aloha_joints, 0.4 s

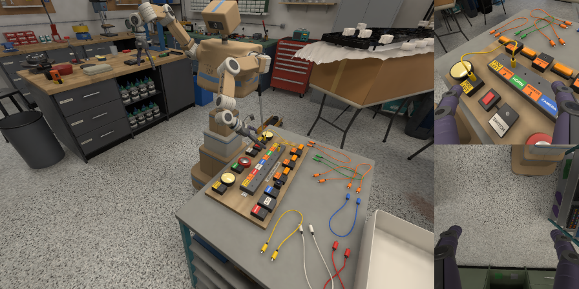R joints 147 11 -145 67 -85 63 31, 432 -291 1221, 2 0 -100, 0 100 0, 126, tips 0 -74 146, 0 74 147. L joints 100 -12 137 66 14 77 44, 362 474 972, -62 53 -58, 68 73 -6, 126, tips 0 75 146, 0 -74 147. Torso joints 527. Base. Camera 1154 799 1551, -64 -48 -60, -60 80 0
[1.747, -0.215, 2.399, 1.150, 0.236, 1.339, 0.772, 1.00, 0.000, 0.075, 0.146, 0.000, -0.074, 0.147, 2.569, 0.183, -2.522, 1.170, -1.485, 1.095, 0.549, 1.00, 0.000, -0.074, 0.146, 0.000, 0.074, 0.147, 0.527, 0.000, 0.000, 0.000]

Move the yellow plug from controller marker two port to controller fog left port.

[1.754, -0.222, 2.398, 1.169, 0.238, 1.328, 0.773, 1.00, 0.000, 0.074, 0.146, 0.000, -0.074, 0.147, 2.577, 0.193, -2.511, 1.185, -1.489, 1.086, 0.555, 1.00, 0.000, -0.074, 0.146, 0.000, 0.074, 0.147, 0.527, 0.030, 0.014, 0.000]
